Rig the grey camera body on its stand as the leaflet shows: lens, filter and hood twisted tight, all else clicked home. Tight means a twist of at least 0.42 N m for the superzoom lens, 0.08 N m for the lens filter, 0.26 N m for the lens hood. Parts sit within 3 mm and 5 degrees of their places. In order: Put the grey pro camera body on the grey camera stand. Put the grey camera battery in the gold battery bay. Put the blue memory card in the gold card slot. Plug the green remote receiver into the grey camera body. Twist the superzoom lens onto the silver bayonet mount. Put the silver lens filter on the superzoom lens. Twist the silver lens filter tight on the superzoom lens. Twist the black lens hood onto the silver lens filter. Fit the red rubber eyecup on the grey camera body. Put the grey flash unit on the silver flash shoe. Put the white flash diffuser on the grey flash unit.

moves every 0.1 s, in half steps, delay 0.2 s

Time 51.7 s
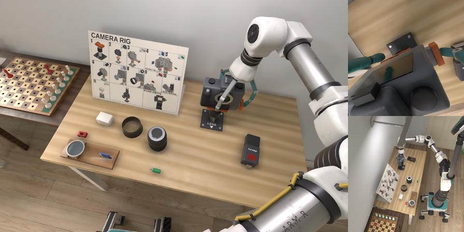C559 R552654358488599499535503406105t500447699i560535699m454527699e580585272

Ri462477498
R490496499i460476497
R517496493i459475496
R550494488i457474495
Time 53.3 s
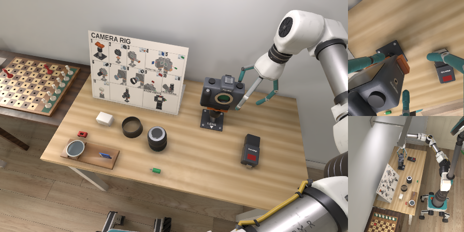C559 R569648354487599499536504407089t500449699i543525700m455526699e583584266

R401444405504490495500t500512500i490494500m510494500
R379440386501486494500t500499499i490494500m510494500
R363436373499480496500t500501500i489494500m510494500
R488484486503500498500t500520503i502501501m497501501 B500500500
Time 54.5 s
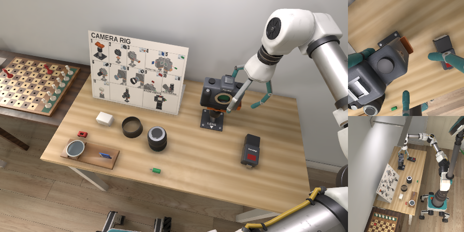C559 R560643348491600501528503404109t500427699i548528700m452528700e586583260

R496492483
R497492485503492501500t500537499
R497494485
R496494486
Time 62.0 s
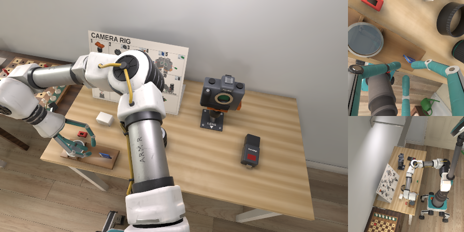C559 R426673315541590490589457482024t500482699i516509700m484509700e482583318

R499498498
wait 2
R509520499
R521542498503502501500
R530560494
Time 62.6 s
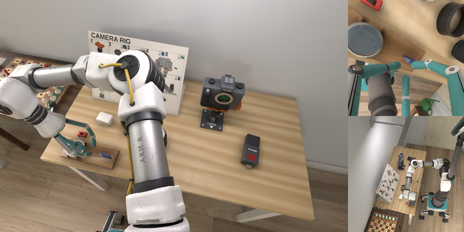C559 R426673315541590490589457482024t500482699i516509700m484509700e482583318

R532560493
R523550492
R516536494
R507520496
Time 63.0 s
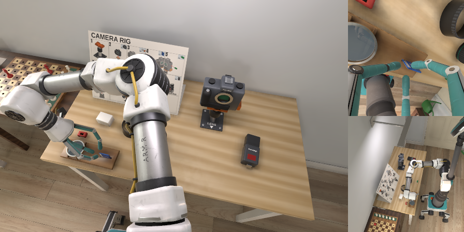C559 R431683314541591490589458481024t500482699i516509700m484509700e486588319

R503508498
hold
hold
hold
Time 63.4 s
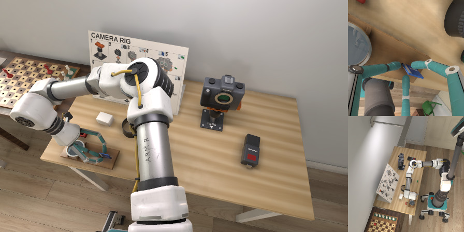C559 R432687314541591490589458481024t500482699i516509700m484509700e486590320

Rt500505500i495497500m505497500
hold
Rt500505500i495497500m505497500
Rt500505500i495497500m505497500
Rt500505500i495497500m505497500
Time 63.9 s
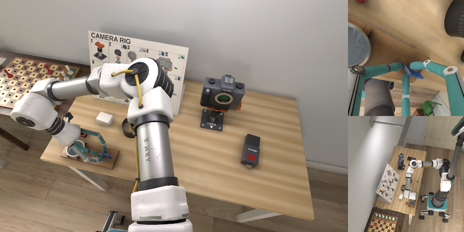C559 R433687314541591490589458481014t500487699i512507700m488506700e486590320

Rt500505500i495497500m505497500
Rt500505500i495497500m505497500
Rt500503499i495497498m505497498
Rt500510496i485492493m515492493
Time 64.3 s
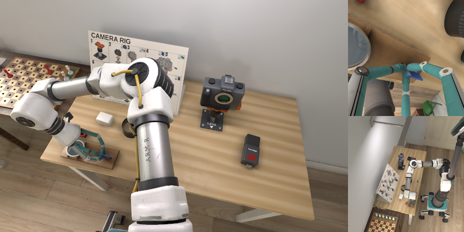C559 R433687314541591490589458481003t500492700i507504701m493504701e486590320

Rt500517492i476487487m523487487
R499488498t500519491i474486486m526486486
R499468498
R499454498t500516493
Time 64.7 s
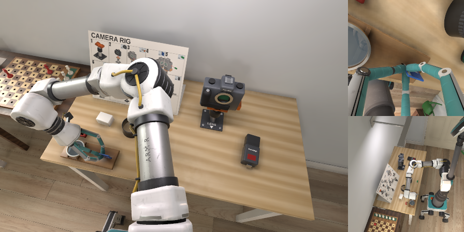C559 R433686314541591490589458481000t500496697i505503699m495502699e486590320

R499456498t500515494i474486486
R499470498m526487486
hold
hold
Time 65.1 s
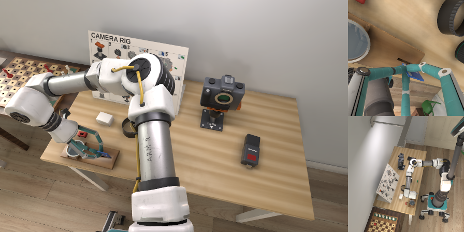C559 R433679314541591490589458481000t500496697i505503699m495502699e488586319

hold
hold
R536478522511494498500
R575460544521488498500
R606444566525486498500
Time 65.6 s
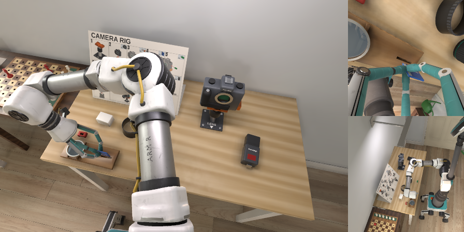C559 R434679315541591492589458481000t500496697i505503699m495502699e488585319

R614442571522486497500e602432483
R615444575515490497500e603438477
R613444576511492498500t500514495i473487486m527488486e603452475
R614444578
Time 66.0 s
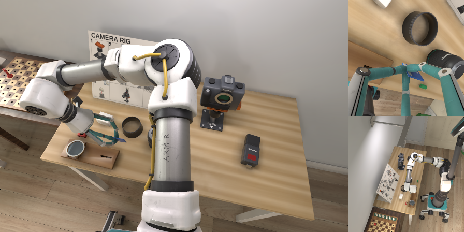C559 R455668329542590508590460483000t500496697i505503699m495502699e506573316

R614442578502496499500
R613444579497498499500
R612444582494500502500
R612444582489502502500
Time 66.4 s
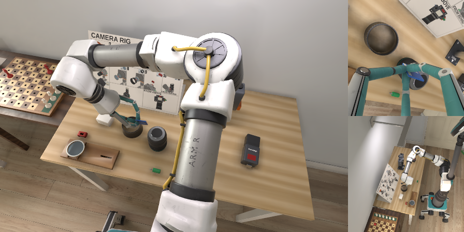C559 R473660341542590510590460484000t500496698i505503699m495502699e524567311

R613444583487502502500
R613446583485504503500
R613446583483506504500
R614446585481506503500
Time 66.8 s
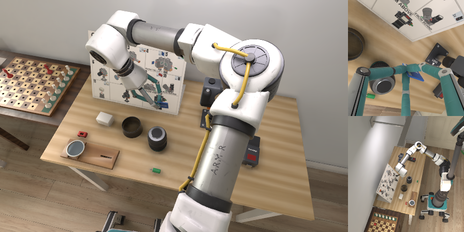C559 R493651355540592502591461486000t500496698i505503699m495502699e537567306

R611448580481506503500m528489486
R596462554485504503500
R572478524491502501500e513502494
R543490503
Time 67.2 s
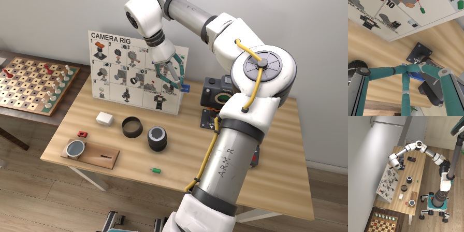C559 R512643368537592490592462487000t500496698i505503699m495503699e540569305

Ri472488486
hold
hold
hold
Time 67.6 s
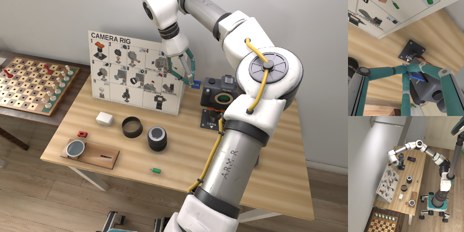C559 R518642369537592488592462488000t500496698i505503699m495503699e542568304

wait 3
R496496498t500513495i471488485m529489485
hold
hold
R503492498503502512500
R508488497507502524500
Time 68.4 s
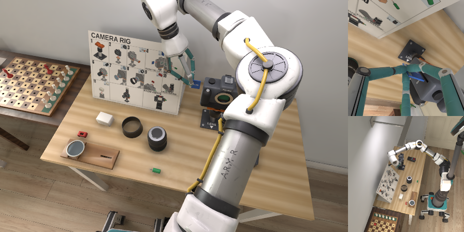C559 R518642369537592488592462488000t500496698i505503699m495503699e542568304

R512486497506502527500
R509490496506502523500
R503494498502500513500
hold
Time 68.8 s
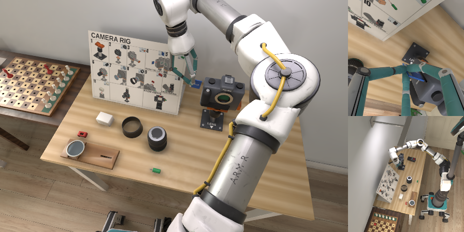C559 R519640369523597491596476485000t500496698i505503699m495503699e549569300

hold
hold
R499498498500502500500t500512495m529490485
R503498498
R508498497
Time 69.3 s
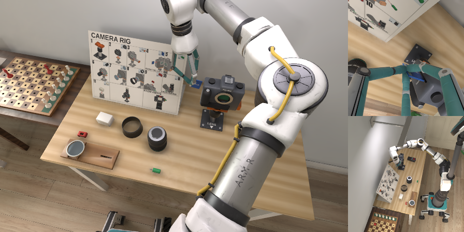C559 R519640369521597491596478486000t500496698i505503699m495503699e550570299

R511498495
R508494494
R505490497
hold
